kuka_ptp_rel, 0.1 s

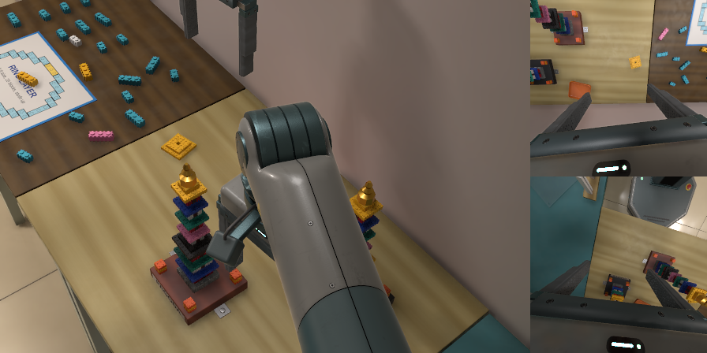R joints 129 60 -103 121 -62 98 -119, 452 -319 1022, 0 0 -100, 0 100 0, 128. L joints 113 12 -99 60 111 -98 47, 717 78 1030, 0 0 -100, 0 100 0, 128. Torso joints 555. Camera 170 -571 1674, 47 46 -75, 71 -70 2

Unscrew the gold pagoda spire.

R: PTP_REL {A1 -0.05, A2 0.01, A3 -0.01, A4 -0.06, A5 0.01, A6 0.00, A7 -0.07}
L: PTP_REL {A1 -0.01, A2 -0.13, A3 -0.03, A4 -0.26, A5 -0.01, A6 -0.14, A7 -0.15}
